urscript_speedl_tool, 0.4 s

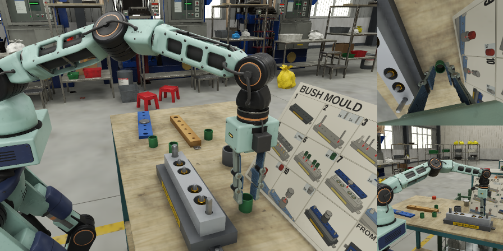R 131 380 517, 1 100 0, 95 -1 32, 31. Base. Camera 431, 0 38 93, 100 1 0

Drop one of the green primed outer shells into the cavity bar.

speedl(in_tool([0.062, -0.047, -0.119, 0.01, 0.01, 0.11]), a=5)
rq_move(215)
set_base([0.000, 0.000, 0.000])
